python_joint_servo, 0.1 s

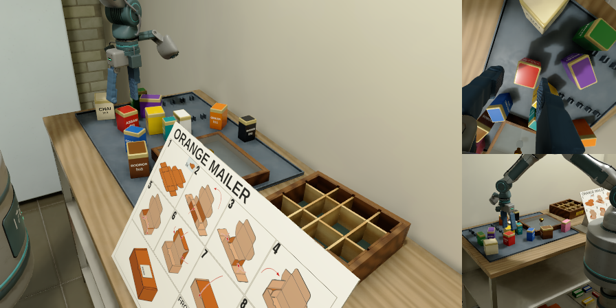R joints -44 51 85 -1 44 115, 485 441 116, 0 0 -100, 94 34 0, 61. Torso joints 258. Base. Camera 295 -666 565, 38 77 -51, 91 -42 4
arm.servo_j([-0.773, 0.890, 1.482, -0.009, 0.765, 2.005])
arm.gripper.move(0.061)
torso.move(0.258)
base.move(0.000, 0.000, 0.000)

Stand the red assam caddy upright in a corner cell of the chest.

arm.servo_j([-0.773, 0.897, 1.481, -0.009, 0.760, 2.005])
